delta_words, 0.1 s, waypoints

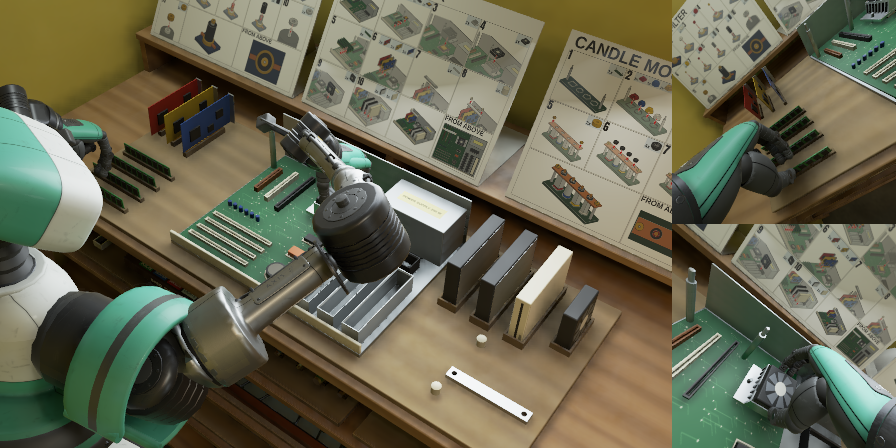R 7 943 1107, 1 100 1, 61 -1 79, 54, tips 14 13 124, 24 82 125, 6 82 125, -10 43 56, -22 42 51. L -451 952 1177, 1 100 0, -62 0 -79, 12, tips 15 -33 124, 23 -60 125, 6 -60 125, -10 -40 66, -22 -39 59. Base. Camera 1026, 0 68 74, 100 0 0

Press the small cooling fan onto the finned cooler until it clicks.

R right 1 down 17 near 1 tipnear 1 close 15t503531494i499483498m500484497r500500500l501500500 L right 2 down 1 away 2 tipaway 0 open 1t500500500i500500500m500500500r500500499l500500501 B500500500
